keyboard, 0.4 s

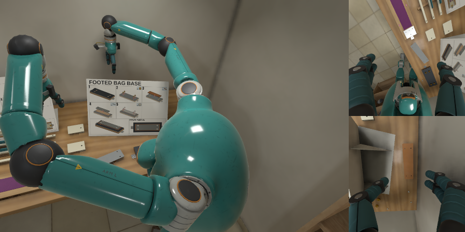R -261 630 1067, 0 100 1, -39 -1 92, 78, tips 0 -48 146, 12 47 147, -12 47 147. L -336 518 511, 0 100 0, 12 0 99, 126, tips 0 75 145, 12 -74 147, -12 -74 147. Base. Camera 1700, 9 66 74, 99 -14 0

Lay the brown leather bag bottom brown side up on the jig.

R> f59
